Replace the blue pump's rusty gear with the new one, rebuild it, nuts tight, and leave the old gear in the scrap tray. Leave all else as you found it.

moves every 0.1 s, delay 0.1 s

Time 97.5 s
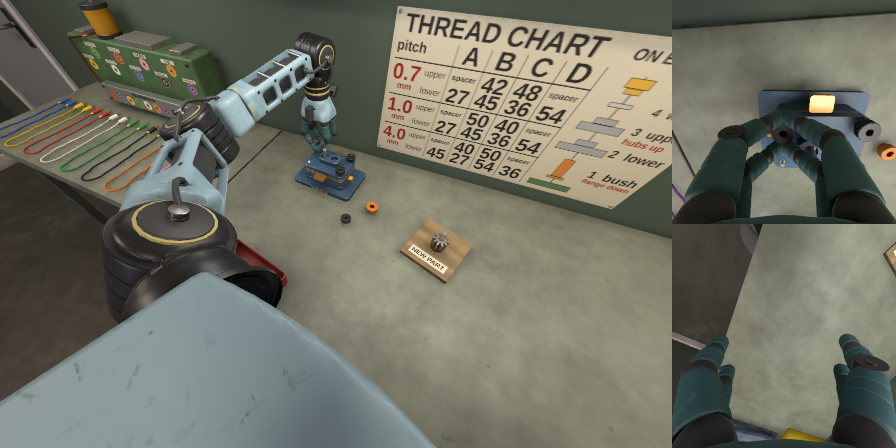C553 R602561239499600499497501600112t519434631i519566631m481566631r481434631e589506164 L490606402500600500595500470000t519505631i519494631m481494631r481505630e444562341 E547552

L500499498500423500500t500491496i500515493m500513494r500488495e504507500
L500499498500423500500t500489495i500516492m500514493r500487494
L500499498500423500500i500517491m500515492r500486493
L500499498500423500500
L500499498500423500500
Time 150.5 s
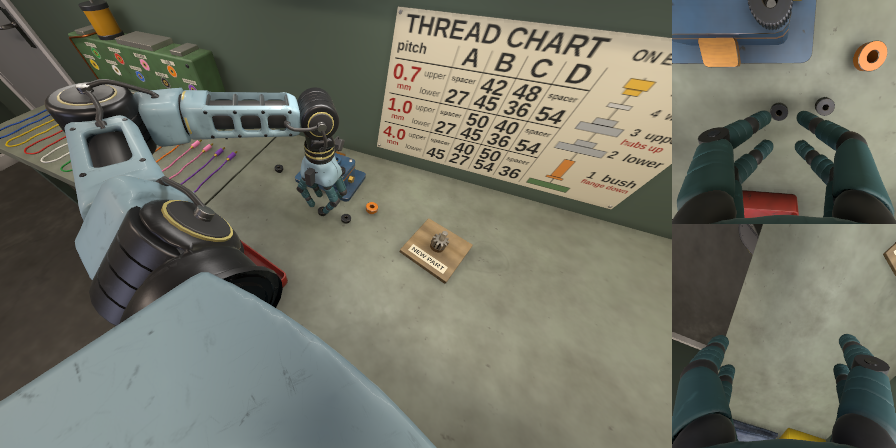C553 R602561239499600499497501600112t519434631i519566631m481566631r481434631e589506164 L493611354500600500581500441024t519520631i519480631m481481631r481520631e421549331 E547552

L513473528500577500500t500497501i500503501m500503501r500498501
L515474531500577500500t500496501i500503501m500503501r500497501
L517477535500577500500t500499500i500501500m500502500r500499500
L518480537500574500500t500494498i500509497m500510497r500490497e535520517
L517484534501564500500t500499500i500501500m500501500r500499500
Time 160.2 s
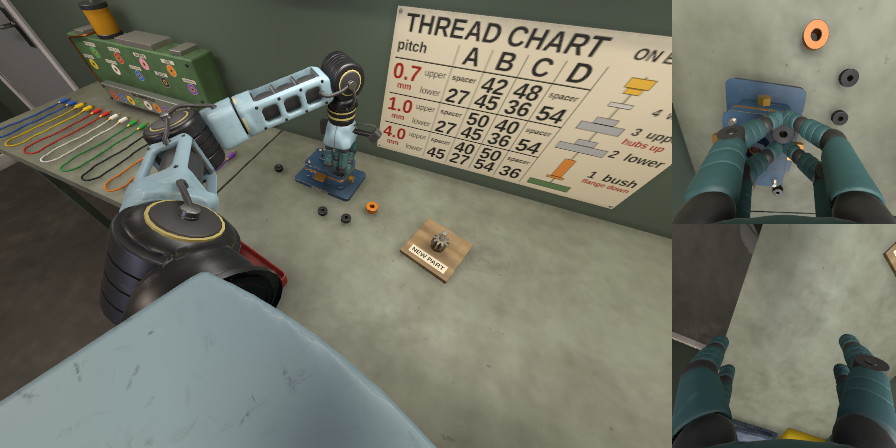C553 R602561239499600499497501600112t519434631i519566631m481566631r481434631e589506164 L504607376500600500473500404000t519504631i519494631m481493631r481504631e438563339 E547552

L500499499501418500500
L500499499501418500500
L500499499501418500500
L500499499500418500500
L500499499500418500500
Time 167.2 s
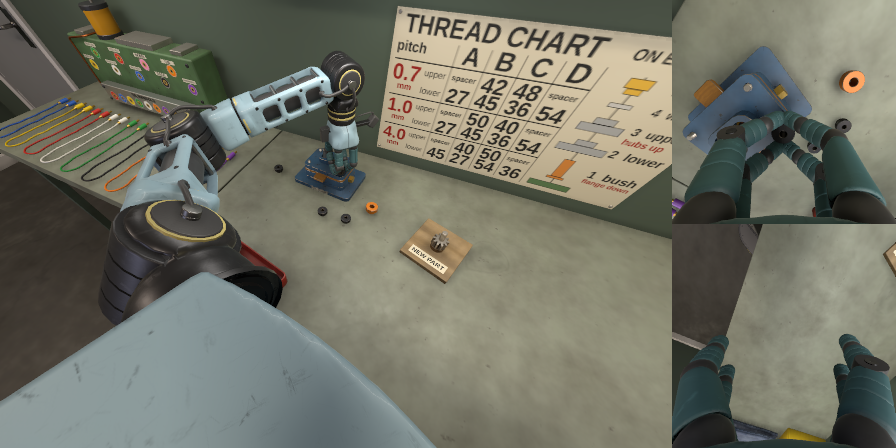C553 R602561239499600499497501600112t519434631i519566631m481566631r481434631e589506164 L504607377500600500557500418000t519505631i519494631m481493630r481504631e439564339 E547552

L500499498500418500500
L500499498500418500500
L500499498500418500500
L500499498500418500500
L499499498500418501500
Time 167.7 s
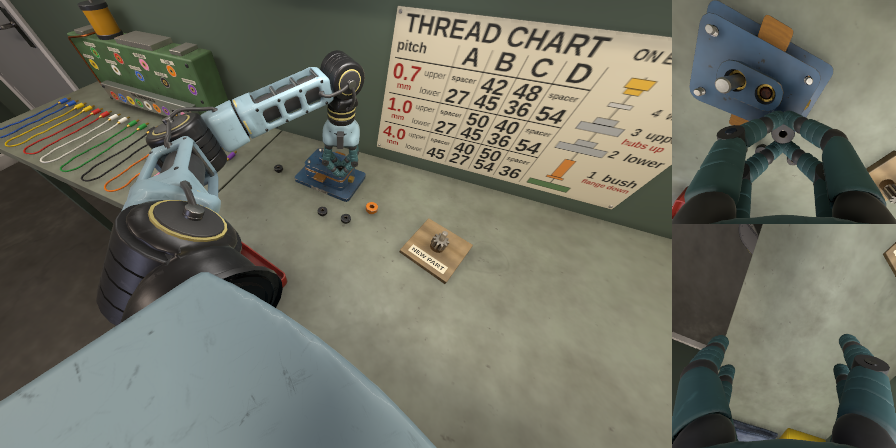C553 R602561239499600499497501600112t519434631i519566631m481566631r481434631e589506164 L504607376501600500599500515000t519505631i519494631m481493630r481504631e439565339 E547552

L500499498500418501500
L500499498500418500500
L500499498500418500500
L500499497500419500500
L500499497500419500500
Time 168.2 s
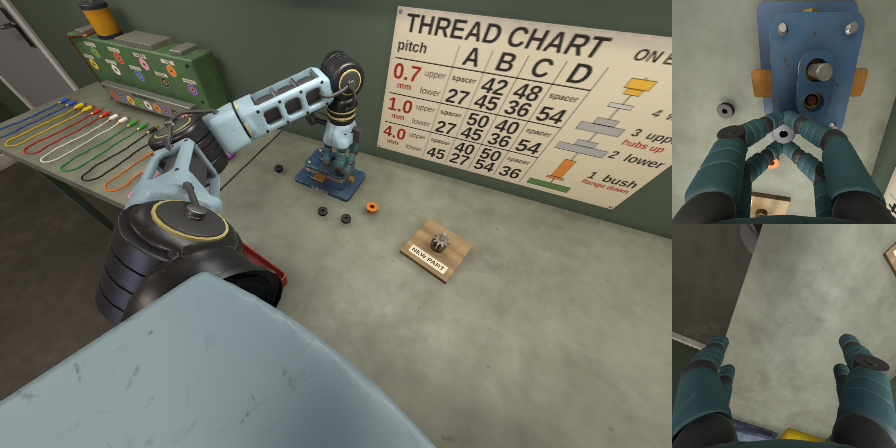C553 R602561239499600499497501600112t519434631i519566631m481566631r481434631e589506164 L504607377500600500531500595000t519503630i519496630m481494630r481504631e439566339 E547552

L500498498500418500500i500513493
L500499498500418500500
L500499498500418500500
L500499498500418500500e506509500
L500499498500418500500
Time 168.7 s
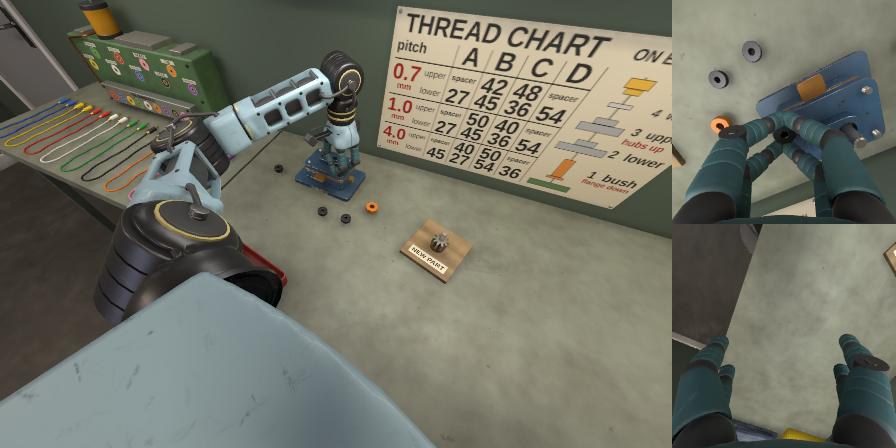C553 R602561239499600499497501600112t519434631i519566631m481566631r481434631e589506164 L504607376500600500437500578000t519504630i519496630m481494630r481505631e439567338 E547552

L500499498500418500500t500495497i500508496m500511495r500490495
L500498498500422500500t500503500i500498500m500501499r500500499
L500499498500443500500t500508501i500492501m500494501r500508500
L499499498500467500500t500509501i500490501r500508500
L499499498500486500500i500491502m500494501r500508501
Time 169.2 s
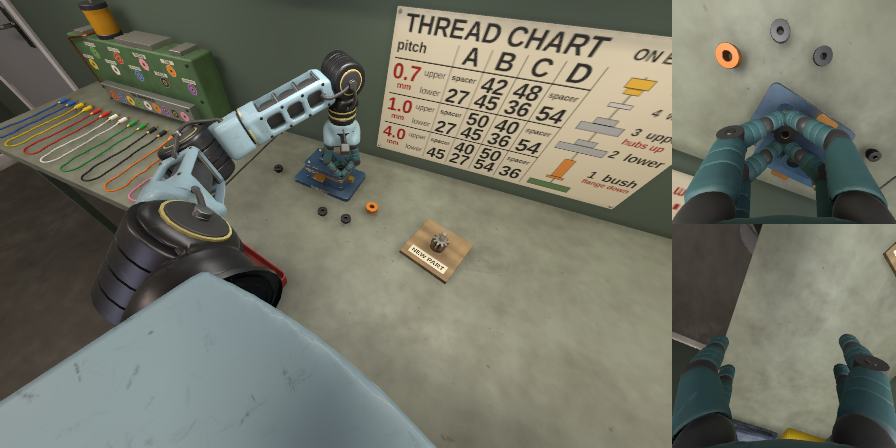C553 R602561239499600499497501600112t519434631i519566631m481566631r481434631e589506164 L504607376500600500401500487004t519511631i519491630m481490631r481509630e440570338 E547552

Li500496501m500497500r500507501
Lr500503500
Lr500501500
L500499499500504500500r500499500
L499497499500525500500
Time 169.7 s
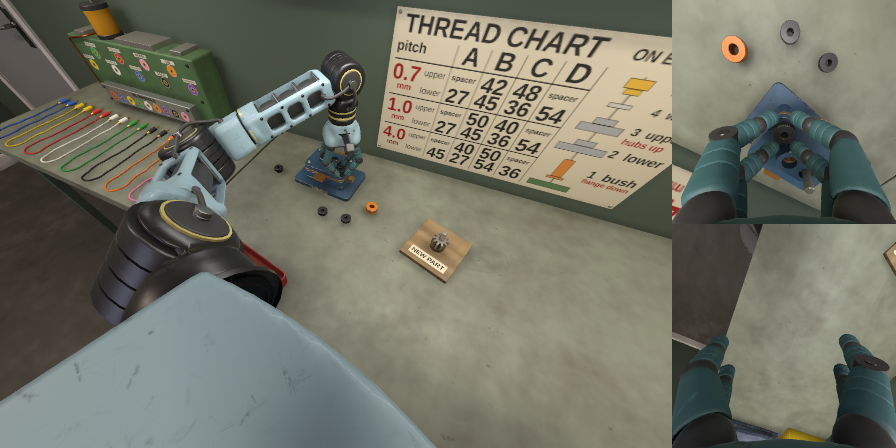C553 R602561239499600499497501600112t519434631i519566631m481566631r481434631e589506164 L504606376500600500401500483011t519514631i519487631m481487631r481514631e441570338 E547552

L499494499500549500500
L499495499500568500500r500499500
L499496499500577500500
L500498499500580500500
L500499499500581500500
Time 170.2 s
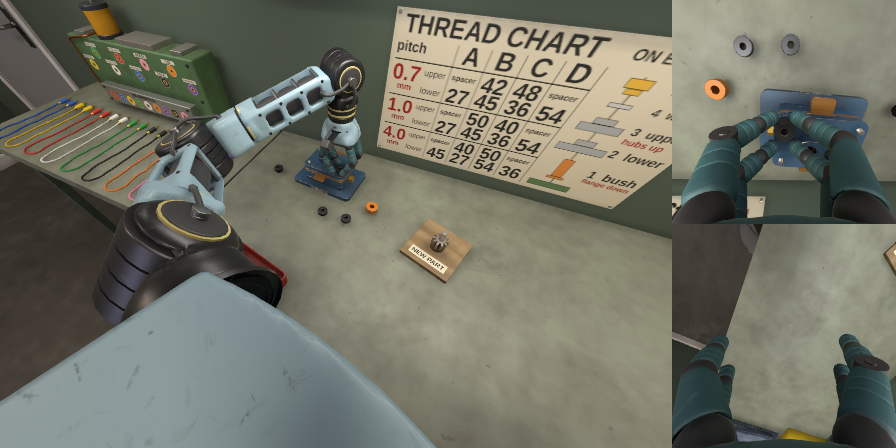C553 R602561239499600499497501600112t519434631i519566631m481566631r481434631e589506164 L504605376500600500421500561011t519514631i519487631m481487631r481513631e440568339 E547552

L500499499500581500500
L500499499500582500500
L499499499500582500500
L499500499500582500500
L499500499500582500500
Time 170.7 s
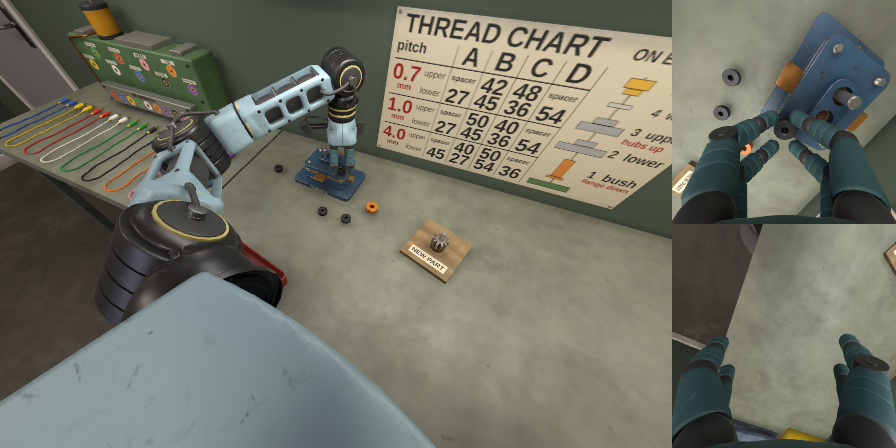C553 R602561239499600499497501600112t519434631i519566631m481566631r481434631e589506164 L504605377500600500519500598011t519514631i519487631m481487631r481513631e440566339 E547552

L500499499500582500500
L500499499500582500500
L500499499500581499500
L500499499500581499500
L499499499500582499500
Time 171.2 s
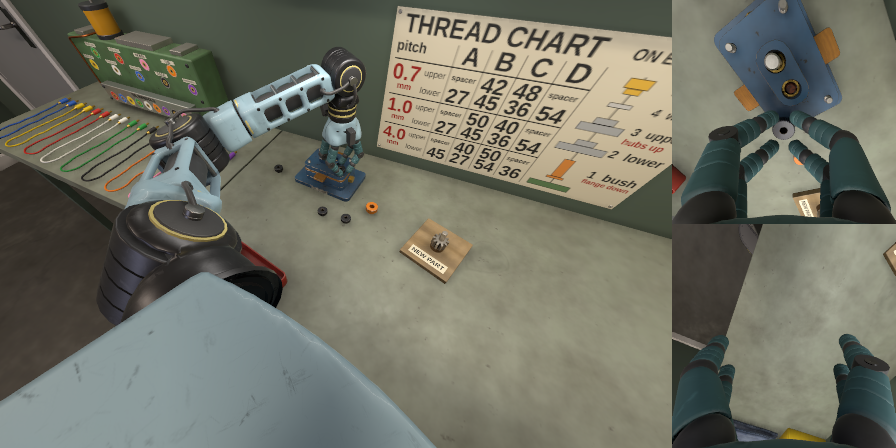C553 R602561239499600499497501600112t519434631i519566631m481566631r481434631e589506164 L504605377500600500596500527011t519514631i519487631m481487631r481513631e439565339 E547552

L499499498501582500500
L499499498501582500500
L500499499500582500500
L500499499500582500500
L500499499500582500500
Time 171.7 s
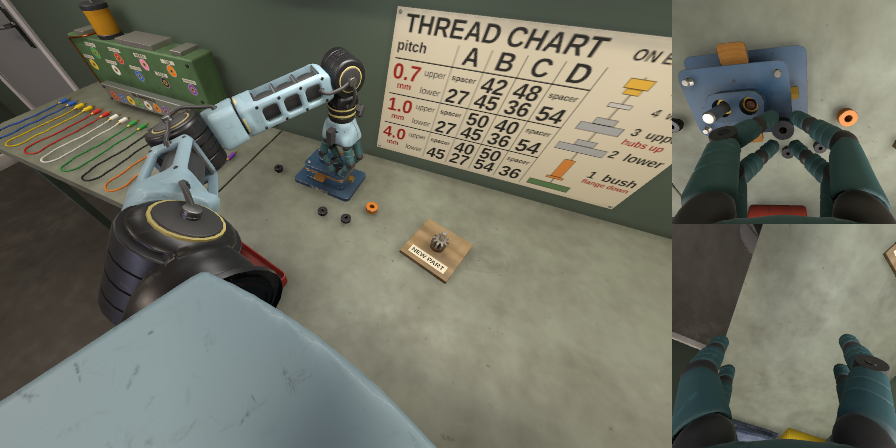C553 R602561239499600499497501600112t519434631i519566631m481566631r481434631e589506164 L504605377500600500567500425011t519514631i519487631m481487631r481513631e439564339 E547552

L499500499500582500500
L499500499500582500500
L499501499500581500500t500495500i500505500m500505500r500495500
L500502499500581500500
L500503499500578500500t500495500i500506500m500505500r500495500
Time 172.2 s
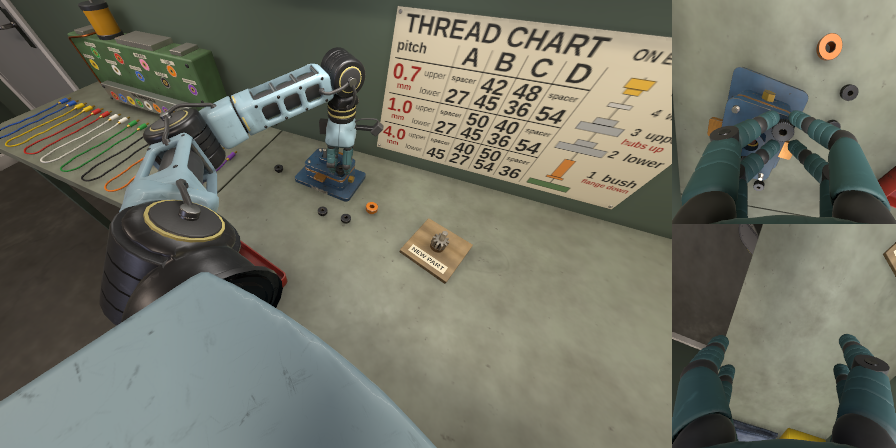C553 R602561239499600499497501600112t519434631i519566631m481566631r481434631e589506164 L504605376500600500474500404006t519511631i519489631m481489631r481511631e438563339 E547552

L500503499500557500500t500495500i500506500m500505500r500495500
L500502499500533500500t500495500m500504500r500495500
L500501498500514500500t500498499i500505498m500503499r500495498
Lt500493497i500512495m500510496r500488495
L500500498t500489495i500518491m500516492r500482491
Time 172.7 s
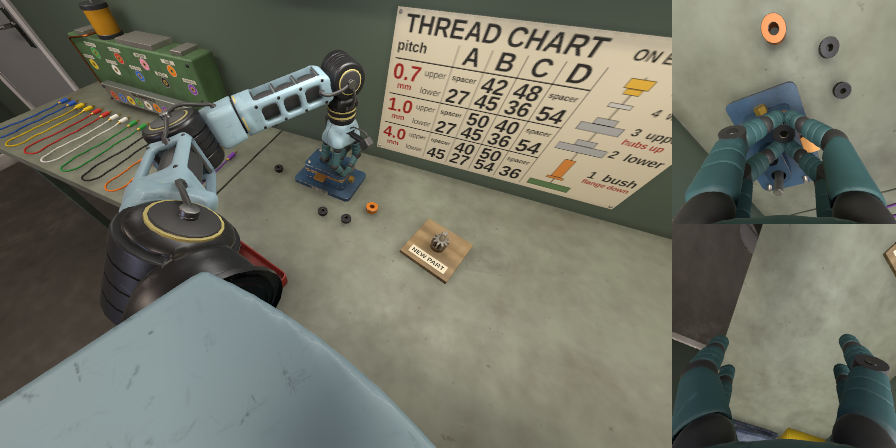C553 R602561239499600499497501600112t519434631i519566631m481566631r481434631e589506164 L504606377500600500423500437000t519506631i519494632m481494631r481507631e438563339 E547552

Lt500489495i500518491m500517492r500482491
L500499498500496500500m500516492
L500499498500475500500
L500499498499451500500
L500499498499432500500
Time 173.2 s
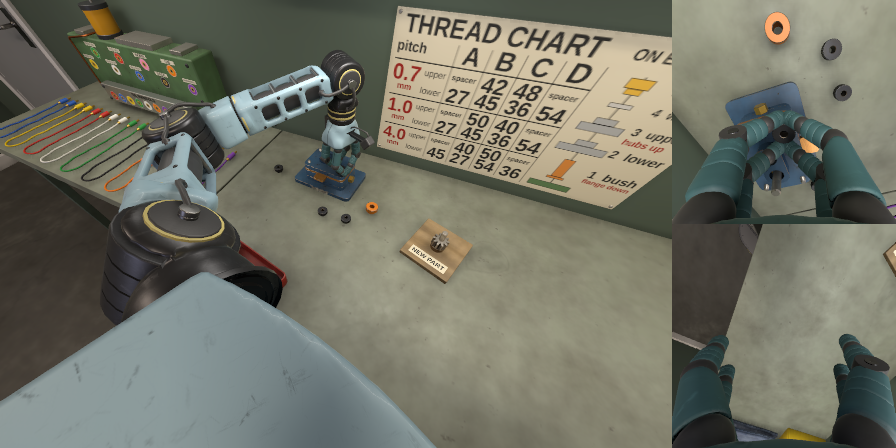C553 R602561239499600499497501600112t519434631i519566631m481566631r481434631e589506164 L504606377500600500436500423000t519505631i519494631m481495631r481506631e438563339 E547552

L500499498500422500500
L500499498500419500500
L500499498500417500500
L500499498500417500500
L500499498500417500500
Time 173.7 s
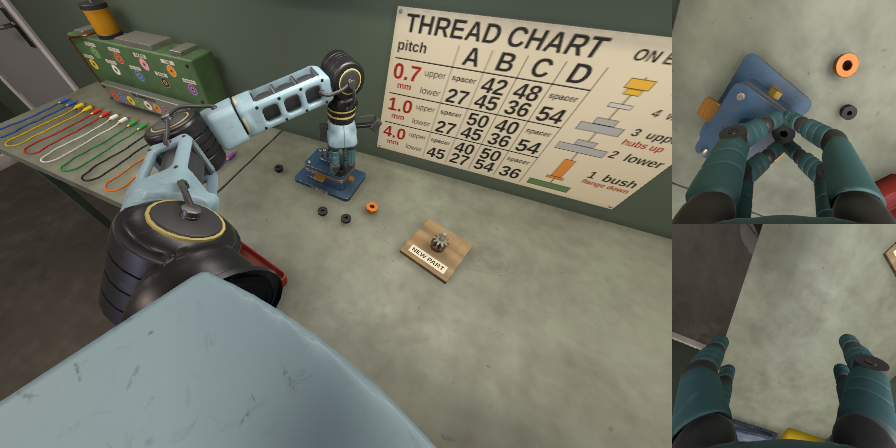C553 R602561239499600499497501600112t519434631i519566631m481566631r481434631e589506164 L504606377500600500526500403000t519505631i519494631m481495631r481506631e439564339 E547552

L500499498500418500500
L500499498500418500500
L500499498500418500500
L500499498500418501500
L500499498500418501500
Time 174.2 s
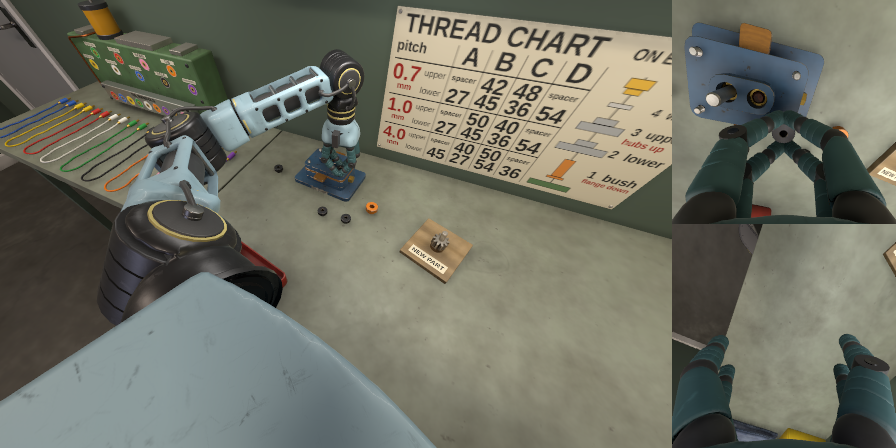C553 R602561239499600499497501600112t519434631i519566631m481566631r481434631e589506164 L504606376500600499600499492000t519505631i519494631m481495631r481506631e439565339 E547552

L500499498500418501500
L500499498500418500500
L500499498500418500500
L500499498500418500500
L500499498500418501500
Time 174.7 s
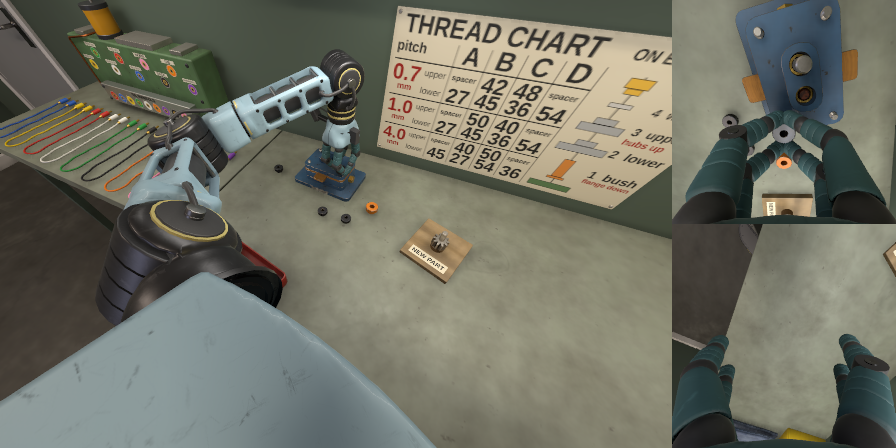C553 R602561239499600499497501600112t519434631i519566631m481566631r481434631e589506164 L504606377501600500551500586000t519505631i519494631m481495631r481506631e439566339 E547552

L500499498500418501500
L500499498500419501500
L500499498500419500500
L500499498500418500500
L500499499500418500500
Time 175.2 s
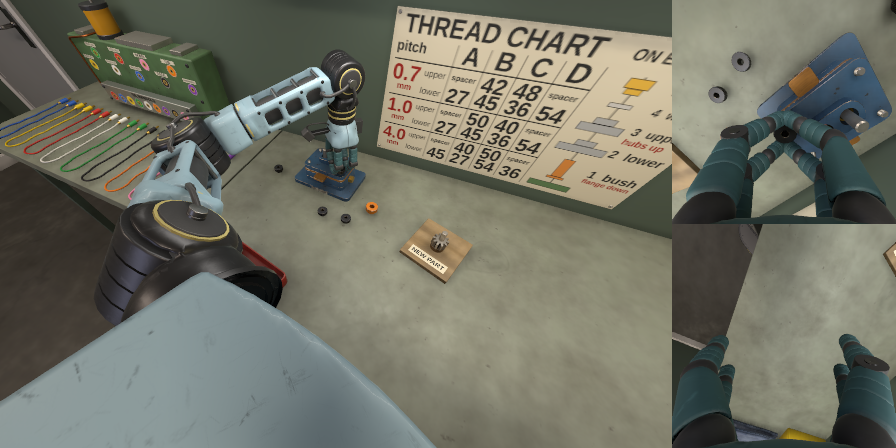C553 R602561239499600499497501600112t519434631i519566631m481566631r481434631e589506164 L504606376500600500446500584000t519504630i519496631m481495631r481506631e439567339 E547552

L500499499500418500500i500515492
L499499498500418500500t499495497i500509494m500510494r500489494e504509499
L499499498500422500500t499503500i500499498m500500498r500499498
L499499498500443500500t499508501i500491500m500493500r500506500
L499499498500467500500t500509501i500490501m500493500r500507500
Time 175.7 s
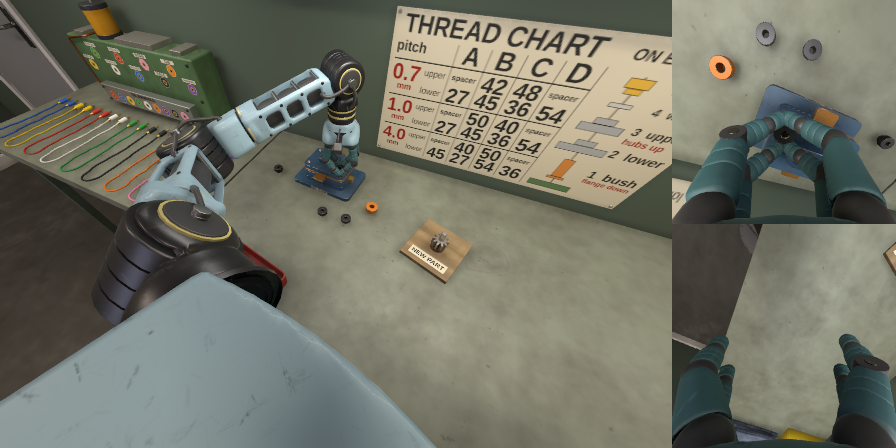C553 R602561239499600499497501600112t519434631i519566631m481566631r481434631e589506164 L504606376500600500400500495000t519507630i519495630m481493630r481506630e440570338 E547552

Lt500508501i500491502m500494501r500508501
Lt500503501r500507501
Li500499500
Lt500499500r500501500
L500499499500504500500r500499500
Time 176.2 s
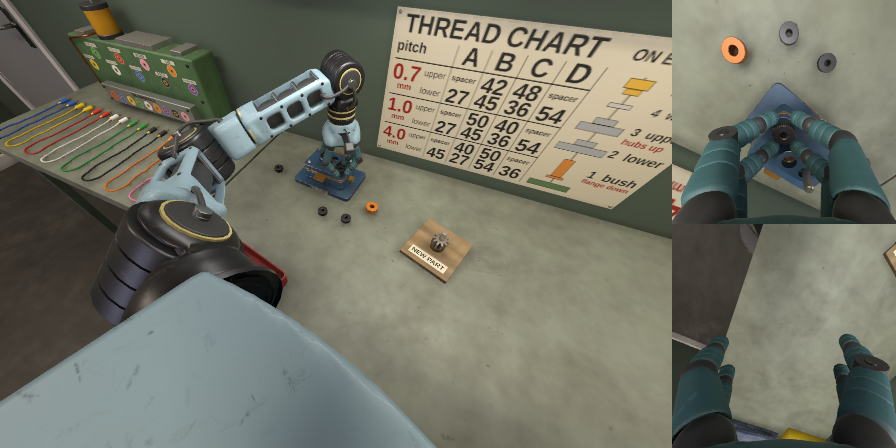C553 R602561239499600499497501600112t519434631i519566631m481566631r481434631e589506164 L504606376500600500401500483011t519514632i519487631m481487631r481515631e440570338 E547552

L500497499500524500500r500498500
L500494499500548500500
L500494499500567500500
L499496499500577500500
L499498499500580500500
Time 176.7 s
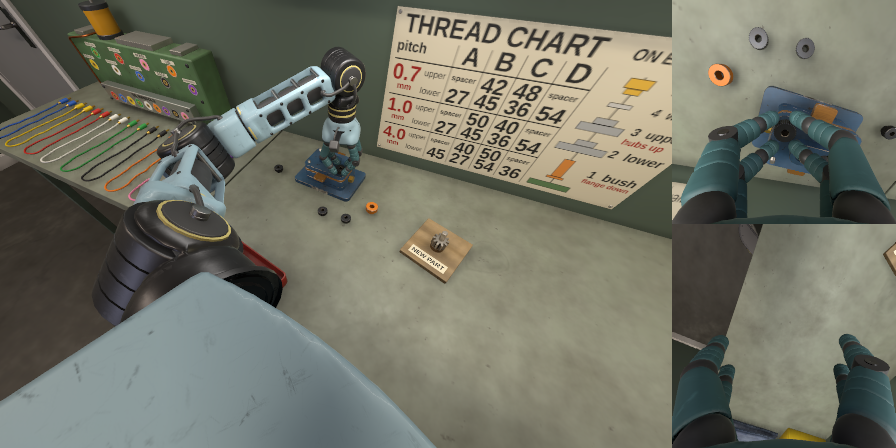C553 R602561239499600499497501600112t519434631i519566631m481566631r481434631e589506164 L504605376500600500405500532010t519513631i519487631m481487631r481513631e441569339 E547552

L499500499500582500500
L500500499500582500500
L500499499500582499500
L500499499500581499500
L499499499500581500500
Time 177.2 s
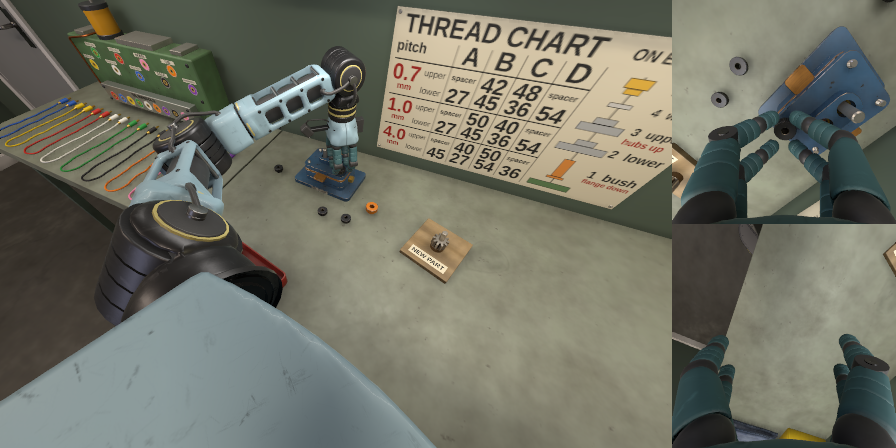C553 R602561239499600499497501600112t519434631i519566631m481566631r481434631e589506164 L504605376500600499497501600010t519513631i519487631m481487631r481513631e440567339 E547552

L499499499501582500500
L500499499501582500500
L500500498500582500500
L500499498500582500500
L499499499500582500500
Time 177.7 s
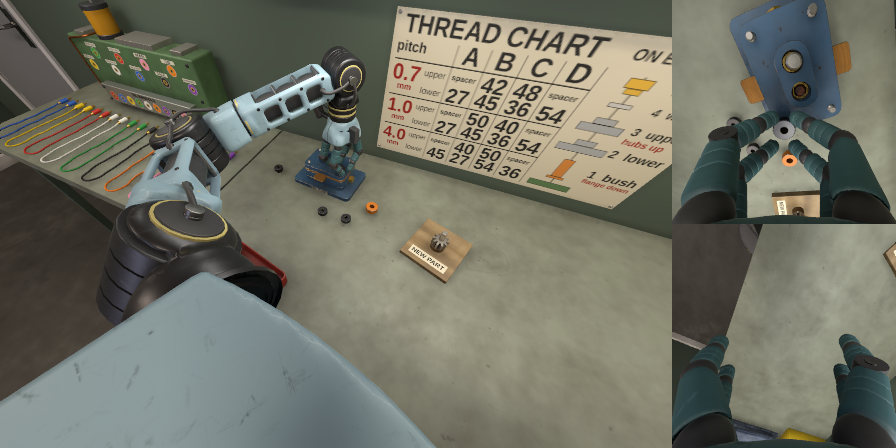C553 R602561239499600499497501600112t519434631i519566631m481566631r481434631e589506164 L504605376500600500588500547010t519513631i519487631m481487631r481513631e439565339 E547552

L499499499500582499500
L499499499500581499500
L500499499500581500500
L500499499500581500500
L500499499500582500500
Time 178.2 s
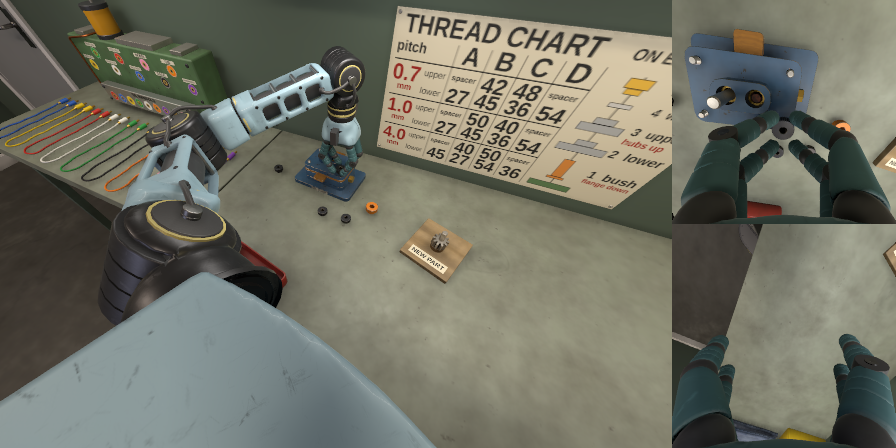C553 R602561239499600499497501600112t519434631i519566631m481566631r481434631e589506164 L504605376500600500588500452010t519513631i519487631m481487631r481513631e439564339 E547552

L499500499500582500500
L499500499500582500500
L499500499500582500500
L500501499500582499500t500495500i500504500m500505500r500494500
L500502499500582500500
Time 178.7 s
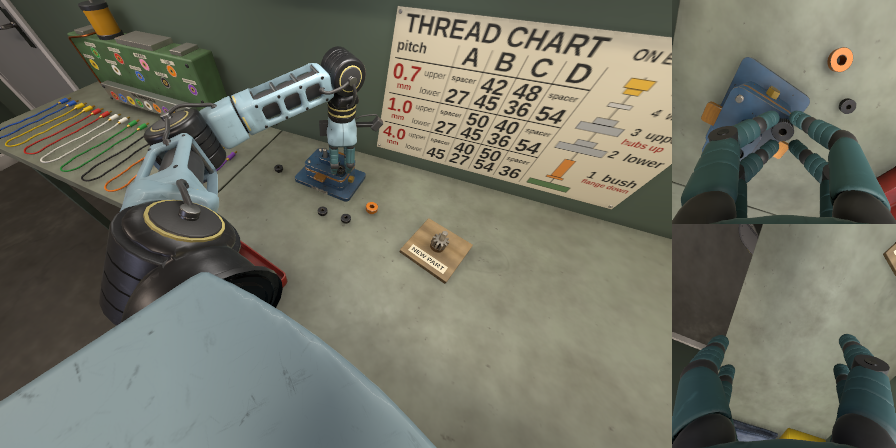C553 R602561239499600499497501600112t519434631i519566631m481566631r481434631e589506164 L504605376500600500484500401008t519512631i519488631m481488631r481512631e439563339 E547552

L500503499500577500500t500495500i500504500m500505500r500494500
L500502499500557500500t500494500i500504500m500505500
Li500504500m500504500r500500499
Li500504500
Lt500496498i500505498m500504498r500492497
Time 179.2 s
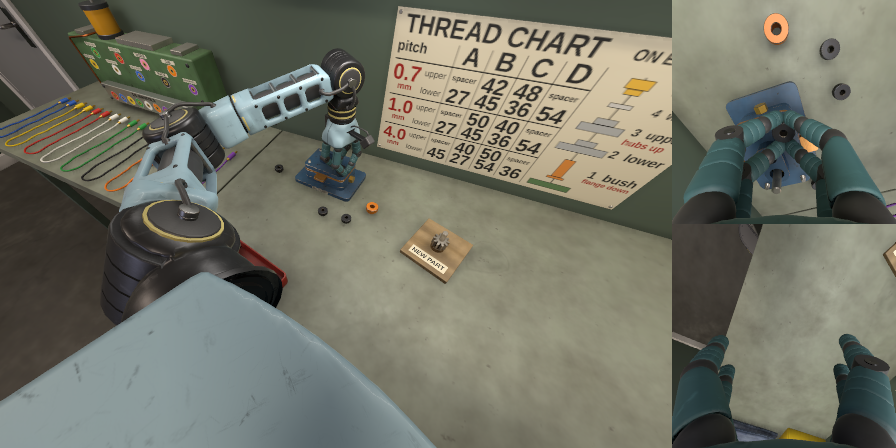C553 R602561239499600499497501600112t519434631i519566631m481566631r481434631e589506164 L504606377500600500424500435000t519506632i519492631m481495631r481509632e439563339 E547552

Lt500492496i500511495m500509496r500485495
Lt500488494i500516491m500514492r500480491
L500500498500496500500i500516492m500515492r500481491
L500500497500476500500
L500500497500452500500
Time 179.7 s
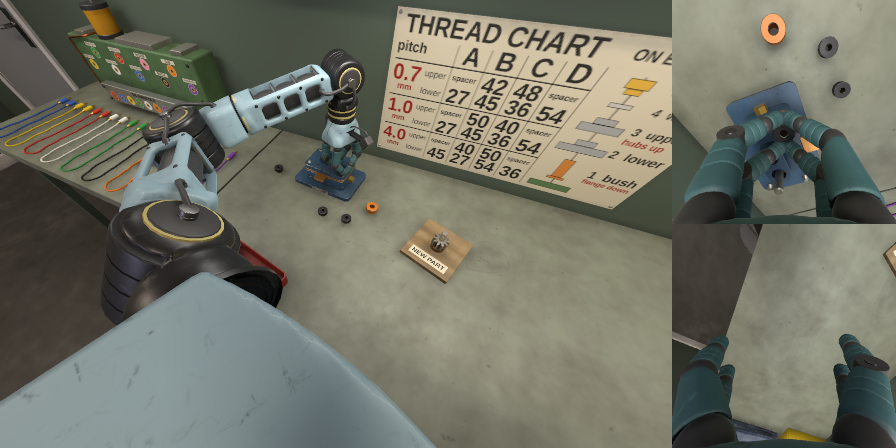C553 R602561239499600499497501600112t519434631i519566631m481566631r481434631e589506164 L504606377500600500426500432000t519504631i519493631m481496630r481506631e438563339 E547552

L500500497500432500500
L501500498500422500500m500513493
L501500498500418500500
L501500498500417500500
L500500498500417500500
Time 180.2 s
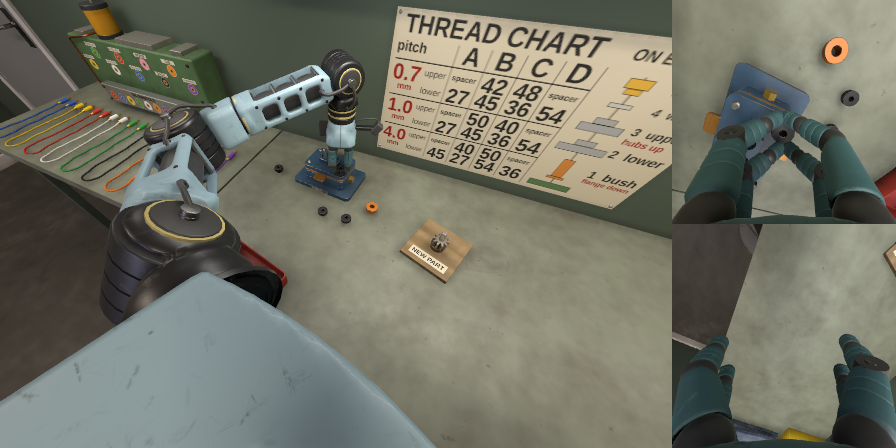C553 R602561239499600499497501600112t519434631i519566631m481566631r481434631e589506164 L504606376500600500515500401000t519504631i519493631m481496630r481503630e439564339 E547552

L500500498500417500500
L500500498500418500500
L500500498500418500500
L500500498500418500500
L499500498500418500500
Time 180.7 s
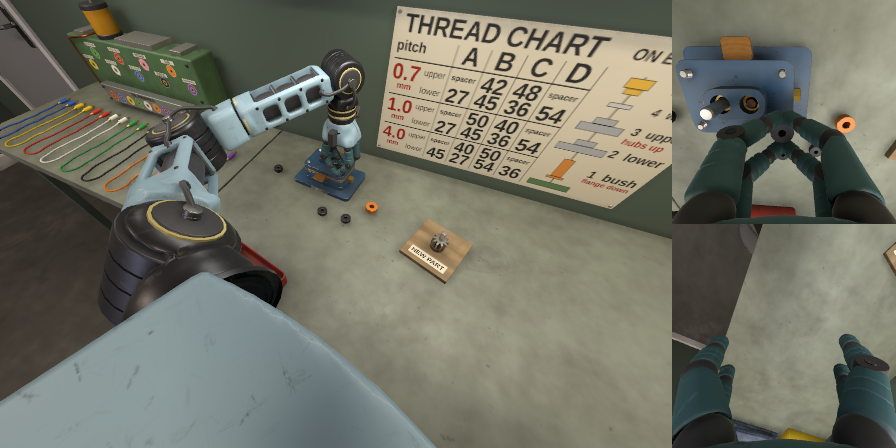C553 R602561239499600499497501600112t519434631i519566631m481566631r481434631e589506164 L504606376500600500596500471000t519504631i519493631m481494631r481504631e439564339 E547552

L499500498500418500500
L499500498500418501500
L500499497500418501500m500516492
L500499497500418501500
L500500497500418500500
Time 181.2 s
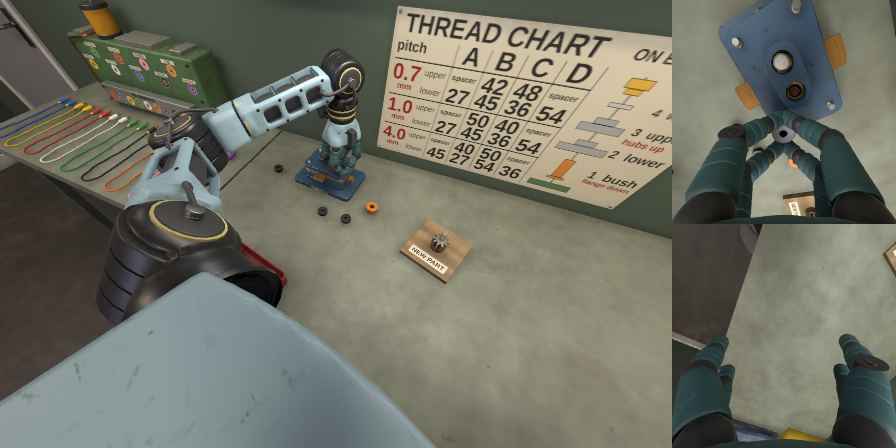C553 R602561239499600499497501600112t519434631i519566631m481566631r481434631e589506164 L504606376500600500569500573000t519503630i519495630m481494631r481505631e439566339 E547552

L500500497500419500500
L500500497500419500500
L500499498500418500500
L500499498500418500500
L500499498500418500500
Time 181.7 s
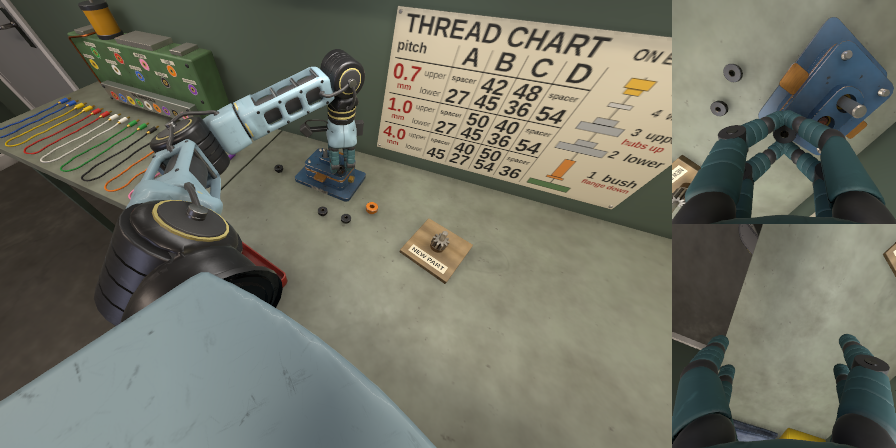C553 R602561239499600499497501600112t519434631i519566631m481566631r481434631e589506164 L504606376500600500476500597000t519503631i519496630m481496630r481504631e439566339 E547552

L500500498500418500500
L500500498500418500500
L500499498500418500500t499495496i500508495m500509495r500490494
L500499498500422500500t499503499i500499499m500499499r500501498
L499500498500443500500t499508500i500493500m500491501r500508500
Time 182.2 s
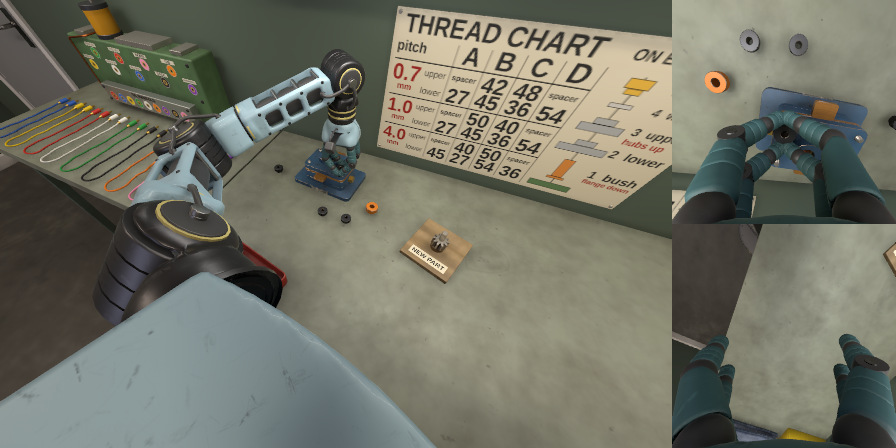C553 R602561239499600499497501600112t519434631i519566631m481566631r481434631e589506164 L504606376500600500401500512000t519506630i519494630m481496630r481503630e440568338 E547552

L499499498500467500500t500507501i500493501m500490502r500510502
Lt500506501m500490502r500511502
Lr500508502
Lt500501500m500498500
Lm500501500r500499500
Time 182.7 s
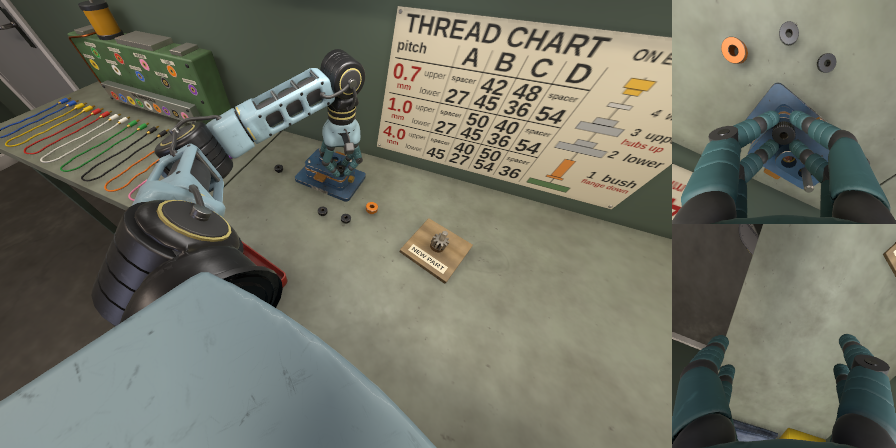C553 R602561239499600499497501600112t519434631i519566631m481566631r481434631e589506164 L504606376500600500401500483010t519514631i519487631m481486631r481515632e440569339 E547552

hold
L500496499
L500493499
L500491499
L500491499500504500500t500506500i500494500m500494500r500505500
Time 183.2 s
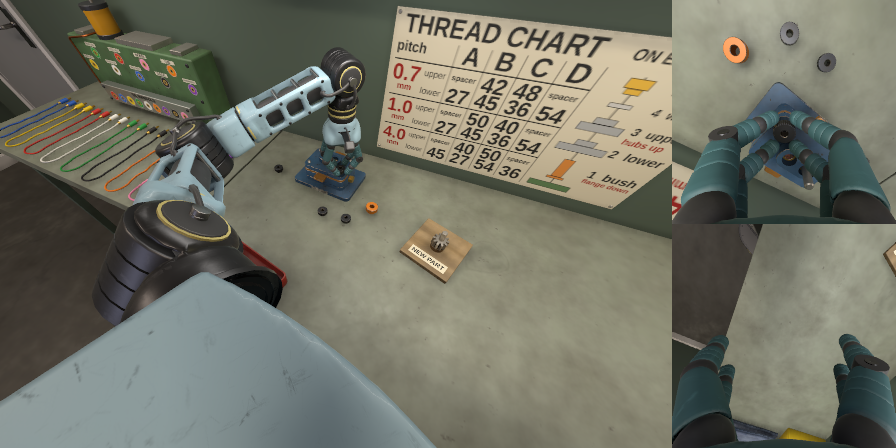C553 R602561239499600499497501600112t519434631i519566631m481566631r481434631e589506164 L504605376500600500401500483010t519513631i519487631m481487631r481513631e440569339 E547552

L500491498500522500500t500511500i500488500m500488500r500511500
L500491497500544500500
L500492496500562500500i500493500
L501494496500571500500e499491502
L501496495500574500500e499491502
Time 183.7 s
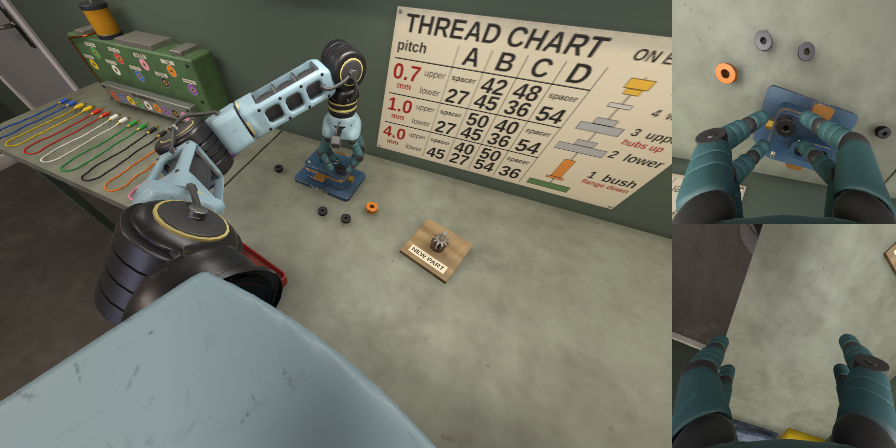C553 R602561239499600499497501600112t519434631i519566631m481566631r481434631e589506164 L505602376500600500404500528032t519524631i519476631m481476631r481524632e440567339 E547552

L502497495500574500500e499494501
L501498494500574500500
L502499494500575500500
L502500494500575500500
L502500494500575500500
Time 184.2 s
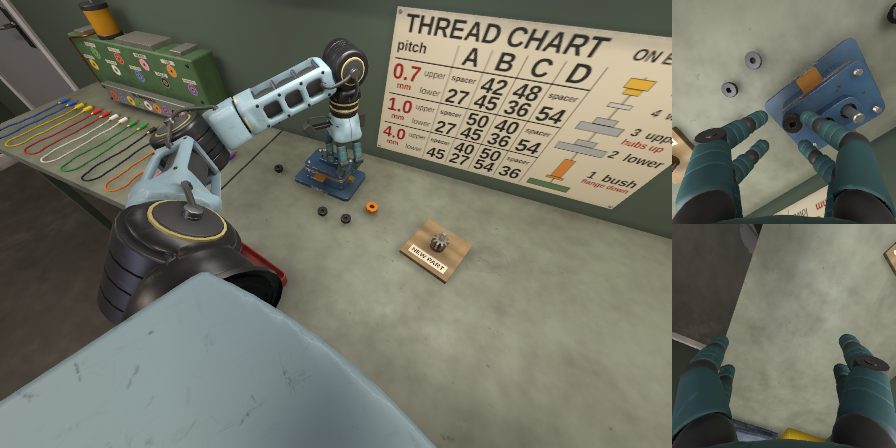C553 R602561239499600499497501600112t519434631i519566631m481566631r481434631e589506164 L505601374500600500473500596033t519524631i519476631m481475631r481524631e440565339 E547552

L502501494500575500500
L501502495500575500500
L501504495500575500500
L501506496500571500500
L500510497500553500500
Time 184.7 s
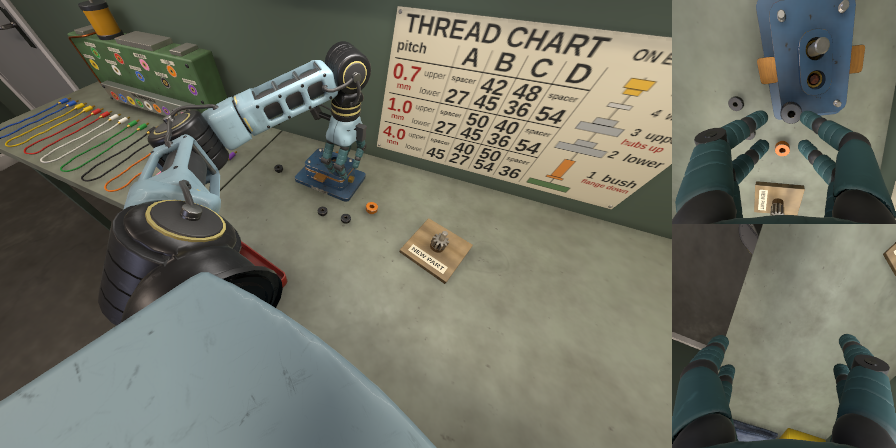C553 R602561239499600499497501600112t519434631i519566631m481566631r481434631e589506164 L506602372500600500568500573033t519524631i519475631m481475631r481524631e439564339 E547552

L500513498500532500500t500495500i500505500m500506500r500494500
L499511499
Lt500495500i500505500m500506500r500494500
Lt500495500i500505500m500506500r500494500
Lt500499500i500505500m500506500r500494500
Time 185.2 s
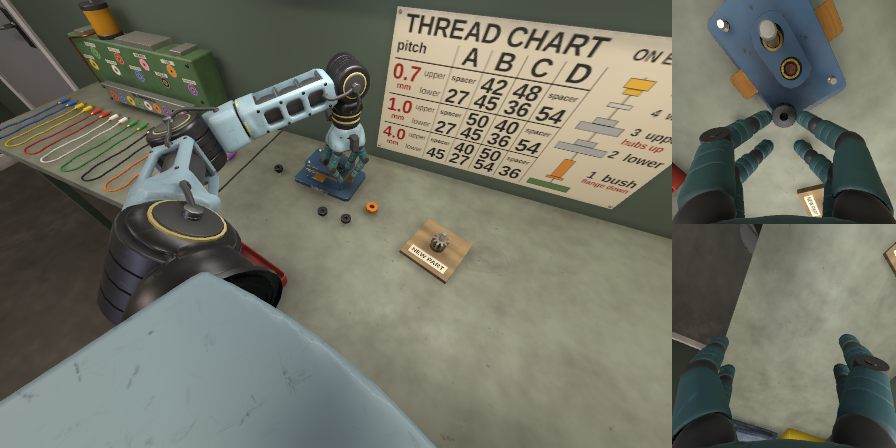C553 R602561239499600499497501600112t519434631i519566631m481566631r481434631e589506164 L506606372500600500590500543023t519519631i519480631m481482631r481518631e439565339 E547552

Li500500499m500506500r500494500
Lm500506500r500494500
Li500499500m500506500r500494500
L500500499m500506499r500494499
Lm500506500r500494500
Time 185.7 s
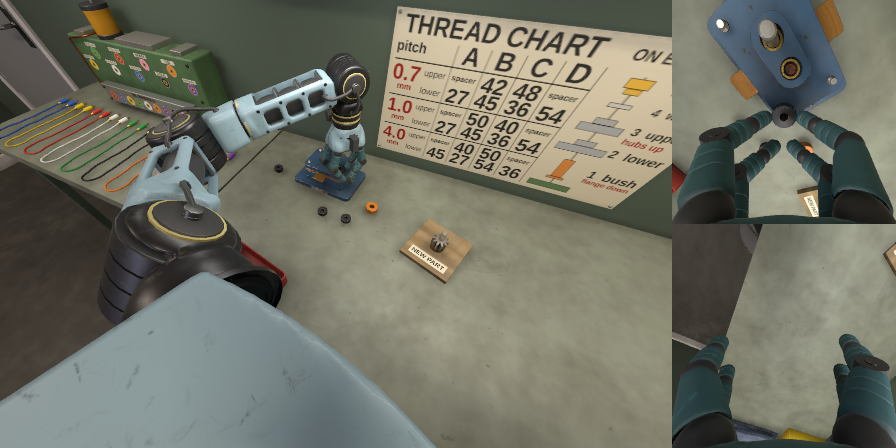C553 R602561239499600499497501600112t519434631i519566631m481566631r481434631e589506164 L506606372500600500590500543024t519520632i519479631m481490631r481509631e439565339 E547552

Lm500505500r500495500
Lt500494498i500508498m500506497r500494497
Lt500489496i500515495m500512493r500487493
Lt500486494i500520491m500517489r500482489
L500499499500498500500t500487495i500519492r500483490
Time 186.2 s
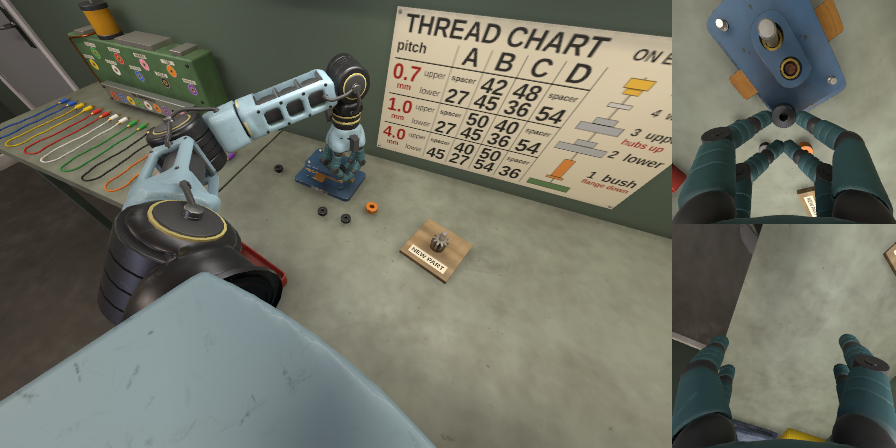C553 R602561239499600499497501600112t519434631i519566631m481566631r481434631e589506164 L506606372500600500590500544020t519518630i519481631m481494630r481505630e439565339 E547552

L501499499500488500500i500519492m500517491
L502499501500477500500
L503499502500468500500
L504499503500464500500
L503499503500462500500
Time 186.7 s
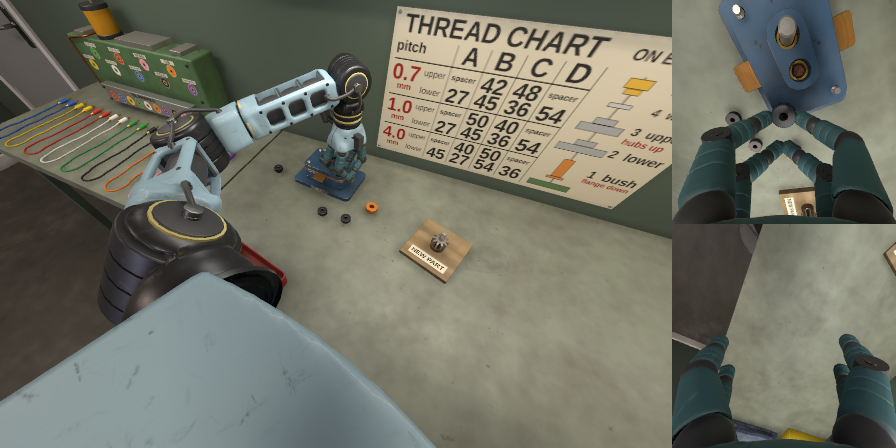C553 R602561239499600499497501600112t519434631i519566631m481566631r481434631e589506164 L507606373500600499574501567020t519517630i519482631m481494630r481505630e440566339 E547552

L503499503501462500500
L502499504501462500500
L502499504501463500500
L501497502500473500500
L500496500500484500500
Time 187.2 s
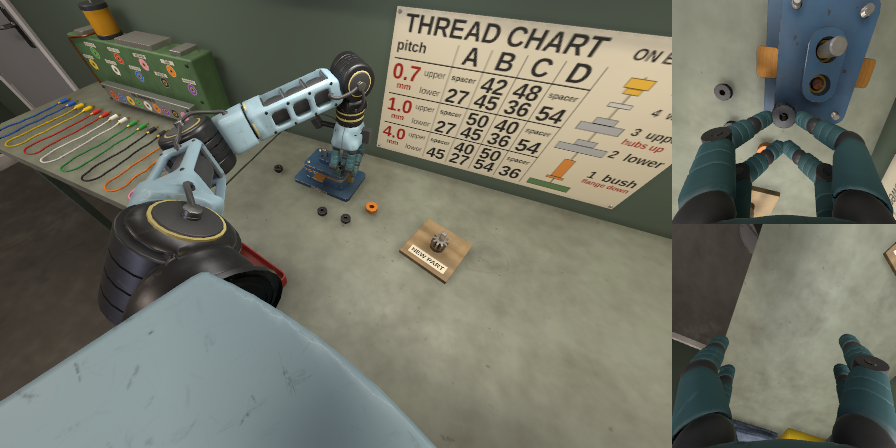C553 R602561239499600499497501600112t519434631i519566631m481566631r481434631e588506164 L509606375500600500533500594020t519518630i519482631m481494630r481505630e442567340 E547552

L499496499
hold
Lt500489497i500516494m500514493r500486493
L500498499t500493498i500510497m500509496r500492496
Lt500494499i500508498m500507497r500494497
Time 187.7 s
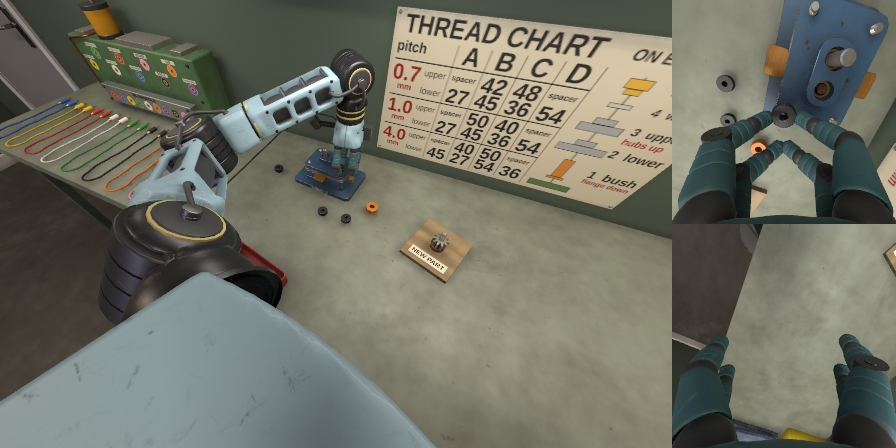C553 R602561239499600499497501600112t519434631i519566631m481566631r481434631e589506164 L509605375500600500528500596020t519518631i519482631m481494630r481505630e443567340 E547552

hold
Li500509497
L499495499t500494498
L500491499
L505486498500501500500
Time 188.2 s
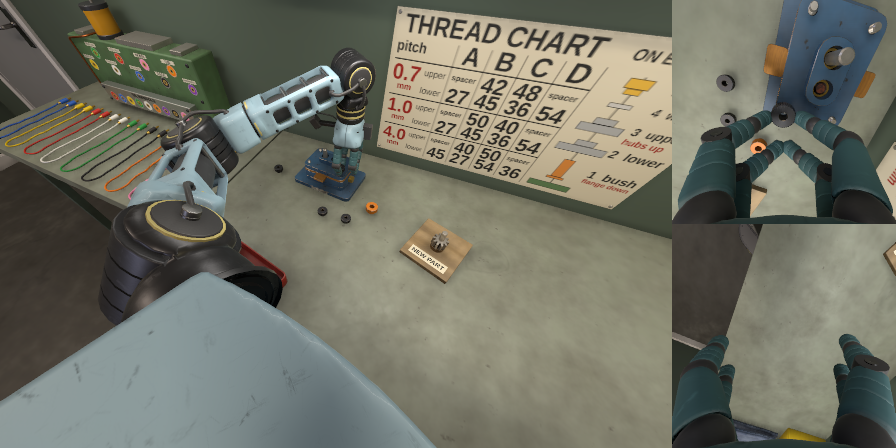C553 R602561239499600499497501600112t519434631i519566631m481566631r481434631e589506164 L509604375500600500528500596021t519518631i519481631m481494630r481506630e443566340 E547552

L513483497500502500500
L526484496500504500500e526496508
L540491494500505500500e535496509
L552504493500506500500e545497509
L558518493501506500500
